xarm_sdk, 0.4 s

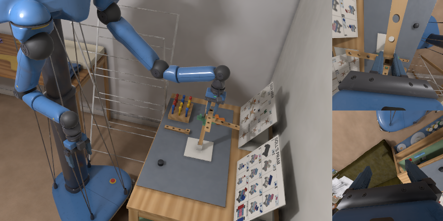R 224 -235 974, 14 -2 -99, 14 99 0, 94. L 665 253 1123, -3 -7 -100, -97 -25 5, 25. Base. Camera 942 -858 2004, -33 70 -63, 88 48 7
right.set_servo_cartesian([223.6, -234.6, 973.8, -179.8, 8.0, 171.9])
right.set_gripper_position(850)
left.set_servo_cartesian([664.8, 253.3, 1122.6, 177.1, -3.5, -75.6])
left.set_gripper_position(230)
base.move(0.0, 0.0, 0.0)

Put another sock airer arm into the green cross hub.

right.set_servo_cartesian([224.8, -236.0, 973.2, -179.9, 7.9, 171.9])
left.set_servo_cartesian([666.3, 251.6, 1122.2, 177.0, -3.3, -75.6])
left.set_gripper_position(3)
base.move(-2.2, 1.1, 1.1)
